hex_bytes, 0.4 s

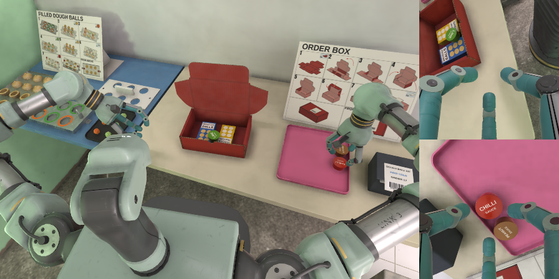R 382 719 524, 0 100 0, -10 0 99, 54, tips 0 -35 147, 30 17 146, -30 17 146. L -282 620 596, 66 75 -7, -16 5 -99, 34, tips 0 25 147, 22 -12 146, -22 -12 146. Base. Camera 1593, -6 76 65, 100 8 0

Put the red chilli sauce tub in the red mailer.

7FB8009A880080080096D800800800800800800800800800800800800800800800C20800800800800800800800800800800800800
